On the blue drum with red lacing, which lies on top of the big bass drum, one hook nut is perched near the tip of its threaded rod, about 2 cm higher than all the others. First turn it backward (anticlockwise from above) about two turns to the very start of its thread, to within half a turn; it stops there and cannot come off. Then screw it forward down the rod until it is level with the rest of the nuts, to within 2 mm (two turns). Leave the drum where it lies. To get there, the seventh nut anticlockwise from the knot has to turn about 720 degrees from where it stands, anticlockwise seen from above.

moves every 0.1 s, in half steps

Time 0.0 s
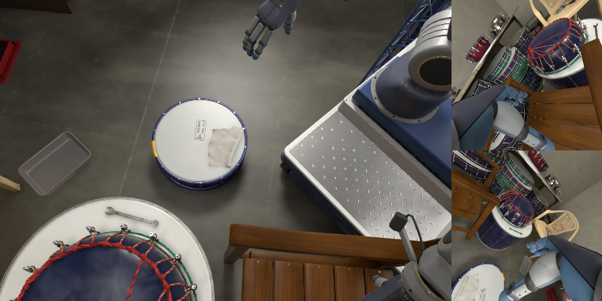C567 R528634369500600500425500434081t513490603i518589604m503590605r489590602e599532363 L564654245500600500576500565080t513510603i518411604m503411605r489410602e621539288

R502498501 L502498501
Rt506503501i500503499m500501500
Rt531522501i501508497m500508499r500503499
Rt549548489i503521488m500521494r499511496
Rt542569472i504526481m500528489r497523487
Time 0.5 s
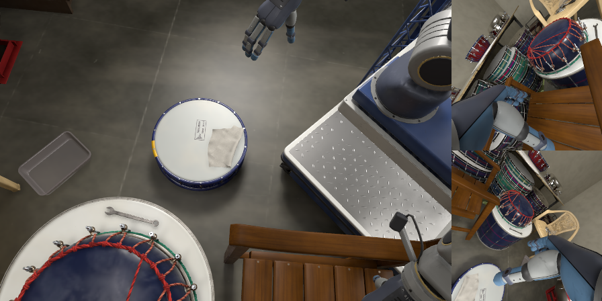C567 R528634369500600500425500434077t544509604i519598600m503599604r489594601e599532363 L564654245500600500576500565080t513510603i518411604m503411605r489410602e621539288

Rt509574461i504522481m500525486r496526483
Rt488553469i502512488m500518487
Ri501504496m501508493
Rt489510495i501502498m501501499r500503497
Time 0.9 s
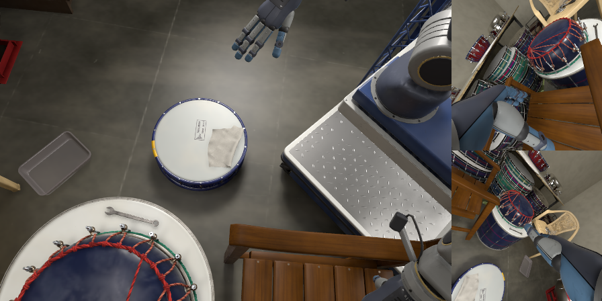C567 R528634369500600500425500434027t554582565i522617586m503626589r485619585e599532363 L564654245500600500576500565080t513510603i518411604m503411605r489410602e621539288

Rt496498505i501495505m500474515r500491508
Rt492491511i502485511m500428510r503450518
Rt486486513i502480514m501413474r505417495
Rt481485510i501482511m501438453r506427459
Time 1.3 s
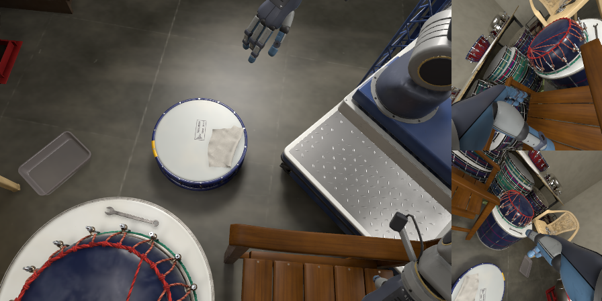C567 R528634369500600500425500434000t543577575i524604596m504555598r490569601e599532363 L564654245500600500576500565080t513510603i518411604m503411605r489410602e621539288

Rt485490504i500489506r502463449
Rt492496500i500494503r501493468
Rt497498500m500500494
Rt500498501i500499500m500501495r500500497
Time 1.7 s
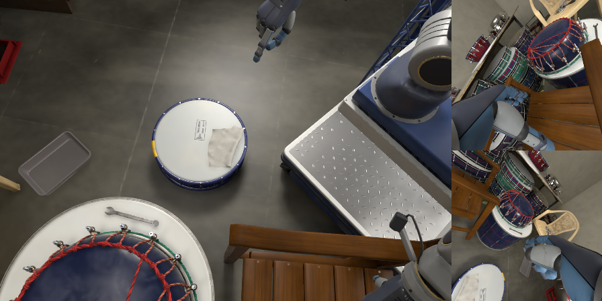C567 R528634369500600500425500434000t528568578i524593602m505533558r492531551e599532363 L564654245500600500576500565080t513510603i518411604m503411605r489410602e621539288

R494504493500498500500
R482510482503496499500
R467520465503494497500t499499500
R453528451503492497500
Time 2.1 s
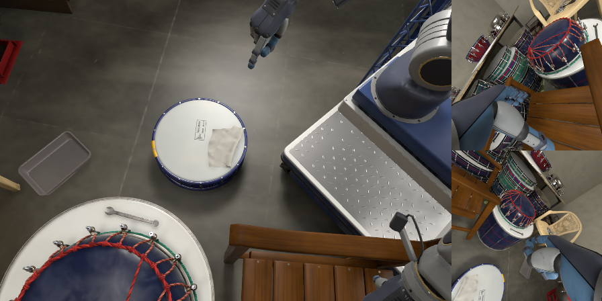C567 R524636365501600502427502432000t528566580i524592602m505534554r492531550e595532363 L564654245500600500576500565080t513510603i518411604m503411605r489410602e621539288

R446534441503490497500
R441536437506488496500
R439540437506488496500
R439540437505490498500
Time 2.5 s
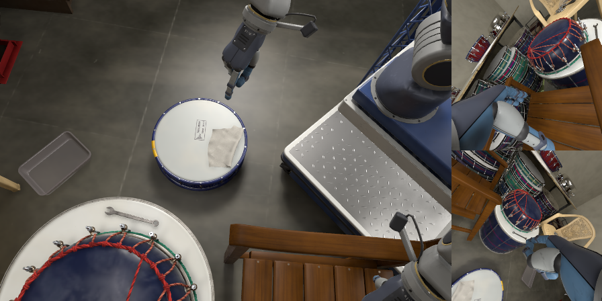C567 R511645351505600506433508427000t527565579i524592602m505534554r492531550e579537364 L564654245500600500576500565080t513510603i518411604m503411605r489410602e621539288

R439540437505490498500
R439542437506488496500
R441542437506488496500
R441542437506490496500
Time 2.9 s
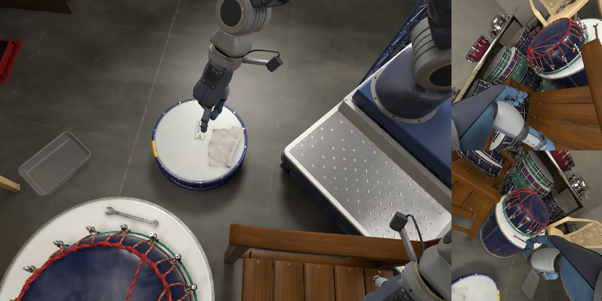C567 R498654338507599511439513422000t527565579i524592602m505534554r492531550e563545360 L564654245500600500576500565080t513510603i518411604m503411605r489410602e621539288

R444544436505490498500
R444546436505488498500
R443548438506488496500
R445550439506488496500
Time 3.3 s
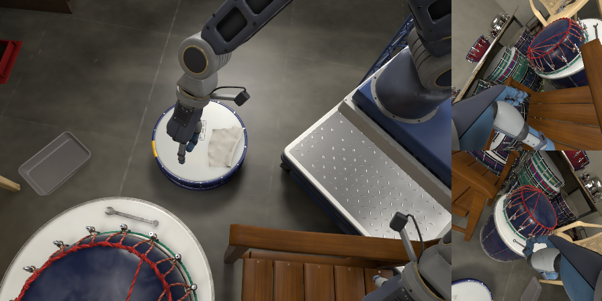C567 R485665324509598516447518417000t527565579i524592602m505534554r492531550e549556350 L564654245500600500576500565080t513510603i518411604m503411605r489410602e621539288

R447552440505488498500
R449554440505490498500
R450558443503492497500
R453560444503492497500
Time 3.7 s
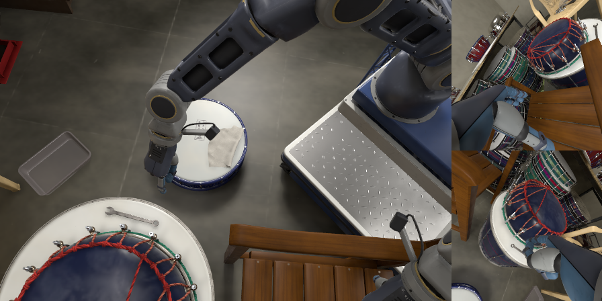C567 R474677311511597520454523414000t527565579i524592602m505534554r492531550e537572339 L564654245500600500576500565080t513510603i518411604m503411605r489410602e621539288

R461558452
R471554460
R479544472
R489534480
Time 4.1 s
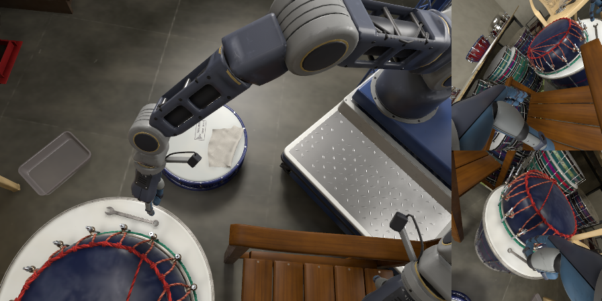C567 R467689302512597522456524414000t527565579i524592602m505534554r492531550e531586332 L564654245500600500576500565080t513510603i518411604m503411605r489410602e621539288

R494520489
hold
hold
R502498501
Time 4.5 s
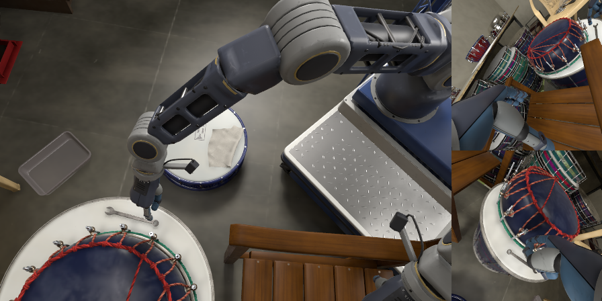C567 R466692301511597521456524414000t527565579i524592602m505534554r492531550e530589331 L564654245500600500576500565080t513510603i518411604m503411605r489410602e621539288

hold
hold
R502496501
hold
R502496501
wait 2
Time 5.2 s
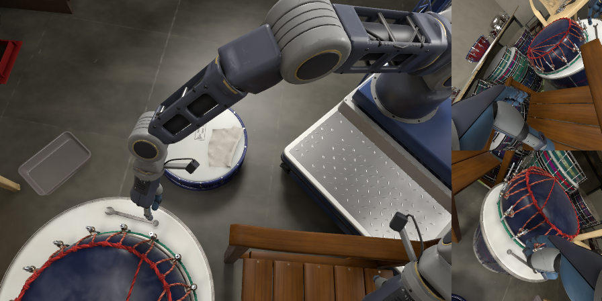C567 R466692301511597521456524414000t527565579i524592602m505534554r492531550e530589331 L564654245500600500576500565080t513510603i518411604m503411605r489410602e621539288

R506504491
R510510480
R516516472
R514518471
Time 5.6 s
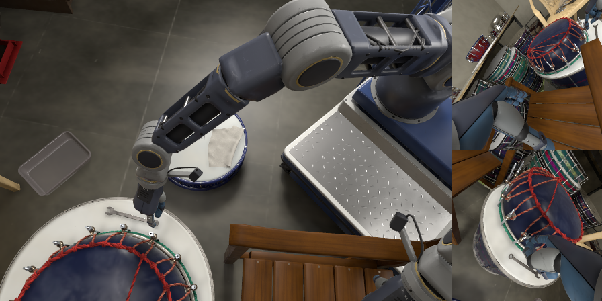C567 R468694296511597521456524414000t527565579i524592602m505534554r492531550e531590329 L564654245500600500576500565080t513510603i518411604m503411605r489410602e621539288

R500512478502498501500
R487504490
R483498493
R487498490
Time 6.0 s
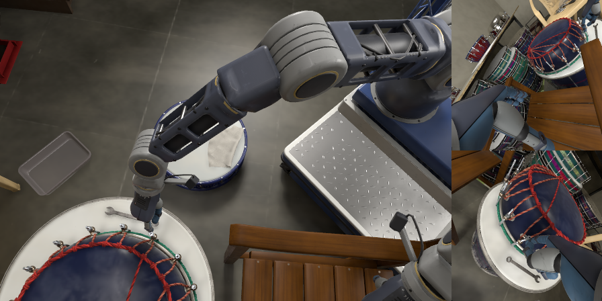C567 R466696294511597522456525414000t527565579i524590603m505534554r492531550e530594327 L564654245500600500576500565080t513510603i518411604m503411605r489410602e621539288

R493498486
R499496482i501503499
R507498483e506502485
R512498487i502503499e505498487
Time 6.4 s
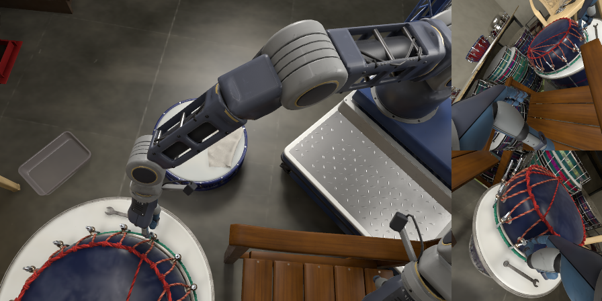C567 R465696290511597522456525414000t527565579i523594602m505534554r492531550e531595324 L564654245500600500576500565080t513510603i518411604m503411605r489410602e621539288

R516498493e505492493
R518498499i502499500e505488498
R517498505i502499500
R513498510i501498501
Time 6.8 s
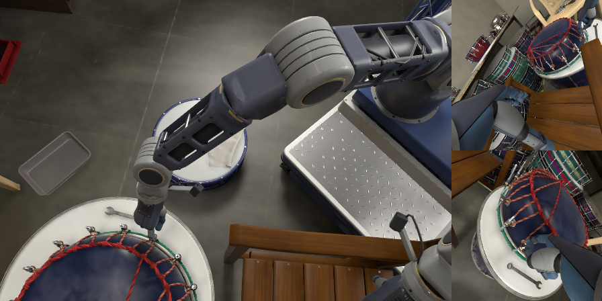C567 R469696290511597522456525413000t527565579i526595601m505534554r492531550e532593323 L564654245500600500576500565080t513510603i518411604m503411605r489410602e621539288

R507496514i500497501
R504498517
R498498516i499499500
R492498514i499500500
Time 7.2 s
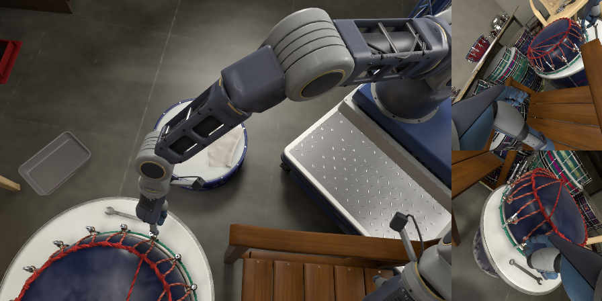C567 R469696293511597522457525413000t527565579i526592602m505534554r492531550e532591326 L564654245500600500576500565080t513510603i518411604m503411605r489410602e621539288

R485496509
R483496504i498500500
R486498497i498501500
R489498491
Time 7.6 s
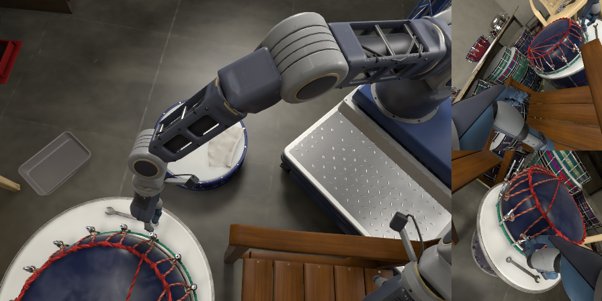C567 R466696294511597522456525413000t527565579i524589603m505534554r492531550e531594326 L564654245500600500576500565080t513510603i518411604m503411605r489410602e621539288

R493498486i499502499
R499498482i500504499
R507498483
R512498487
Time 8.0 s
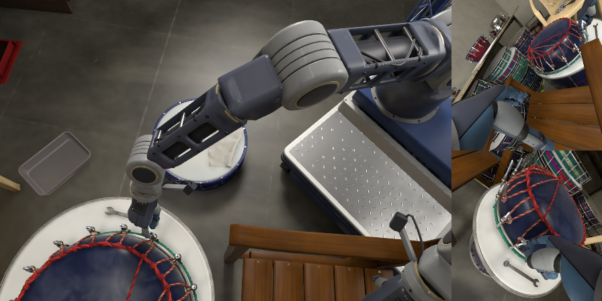C567 R465696290511597522456525414000t527565579i522594602m505534554r492531550e531595324 L564654245500600500576500565080t513510603i518411604m503411605r489410602e621539288

R516498492i502501499
R518498499i502501500
R516498504i502499500
R513496512i502498501
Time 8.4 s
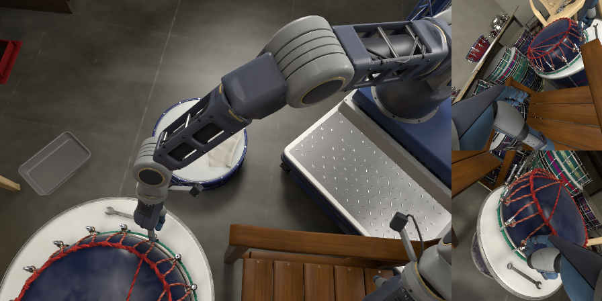C567 R469696290511597522456525413000t527565579i525595601m505534554r492531550e532593324 L564654245500600500576500565080t513510603i518411604m503411605r489410602e621539288

R509496515i501496501
R504498517i500498501
R496498516
R490496513i499499500
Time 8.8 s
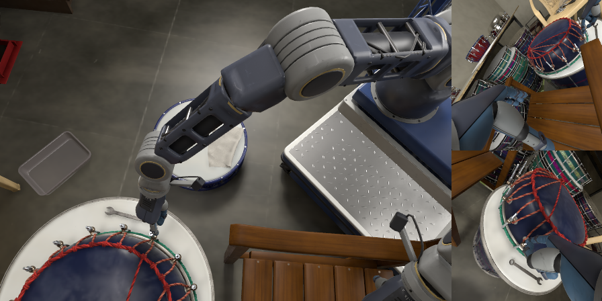C567 R469696293511597522457525413000t527565579i526593602m505534554r492531550e531591326 L564654245500600500576500565080t513510603i518411604m503411605r489410602e621539288

R487496510i498500500
R485498505
R487498495
R489498491
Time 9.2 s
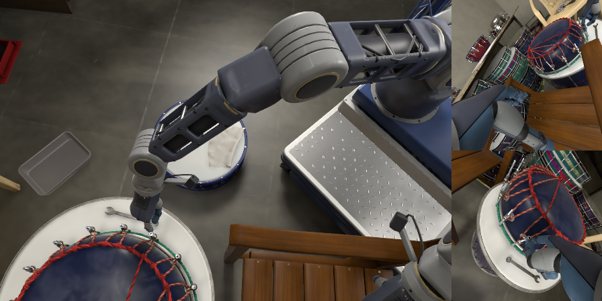C567 R466696294511597522456525414000t527565579i524591603m505534554r492531550e530593326 L564654245500600500576500565080t513510603i518411604m503411605r489410602e621539288

Ri500502499
R499498497
Ri501502499
hold
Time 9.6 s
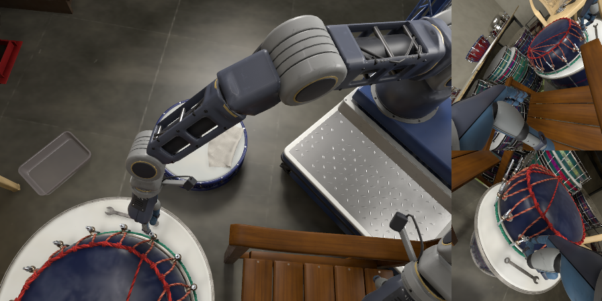C567 R465696293511597522456525414000t527565579i523591602m505534554r492531550e530595326 L564654245500600500576500565080t513510603i518411604m503411605r489410602e621539288

hold
Ri502502499
hold
Ri502502499
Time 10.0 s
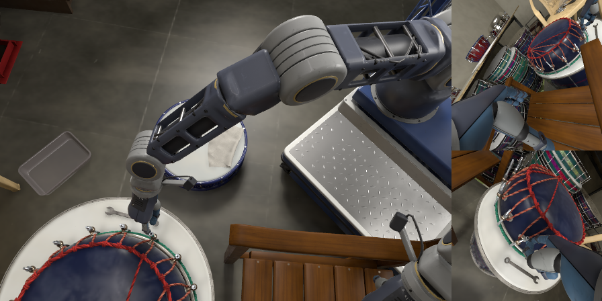C567 R465696293511597522456525414000t527565579i523592602m505534554r492531550e530595326 L564654245500600500576500565080t513510603i518411604m503411605r489410602e621539288

hold
Ri502502499
R502496494
R501498487498500499500
